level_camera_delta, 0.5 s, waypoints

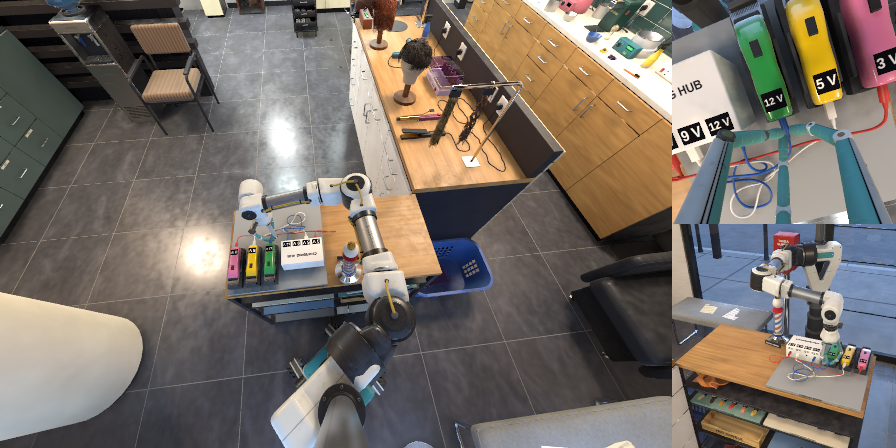R -289 967 476, 3 99 -12, -74 10 67, 4, tips 0 -6 197, 12 7 199, -4 1 198. Base. Head -42 60. Camera 1025, 0 87 50, 100 0 0

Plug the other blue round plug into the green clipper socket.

R501486512500500500506t500497500i503502500m497501500 B500500500 E500500
